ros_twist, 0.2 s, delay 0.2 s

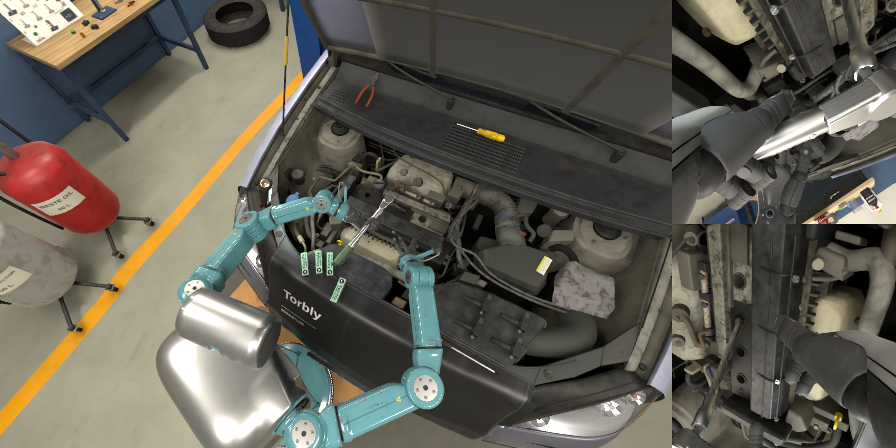R 697 -36 1024, 40 92 1, 18 -7 -98, 0, tips 64 96 80, 24 81 105, 5 84 111. L 679 0 1064, 36 -88 32, -5 32 95, 0, tips 65 -95 79, 22 -41 59, 5 -42 54. Base. Camera 247 -279 2006, 30 37 -88, 70 -71 -7

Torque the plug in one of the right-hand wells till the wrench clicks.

right_twist: {linear: {x: 0.000, y: 0.000, z: 0.000}, angular: {x: 0.00, y: 0.00, z: 0.00}}
right_gripper: {position: 0.000}
right_thumb: {thumb_x: 0.000, thumb_y: 0.000, thumb_z: 0.000}
right_index: {index_x: 0.000, index_y: 0.000, index_z: 0.000}
right_middle: {middle_x: 0.000, middle_y: 0.000, middle_z: 0.000}
left_twist: {linear: {x: 0.017, y: 0.002, z: 0.003}, angular: {x: 0.00, y: 0.00, z: 0.00}}
left_gripper: {position: 0.000}
left_thumb: {thumb_x: 0.000, thumb_y: 0.000, thumb_z: 0.000}
left_index: {index_x: 0.000, index_y: 0.000, index_z: 0.000}
left_middle: {middle_x: 0.000, middle_y: 0.000, middle_z: 0.000}
cmd_vel: {linear: {x: 0.000, y: 0.000}, angular: {z: 0.00}}
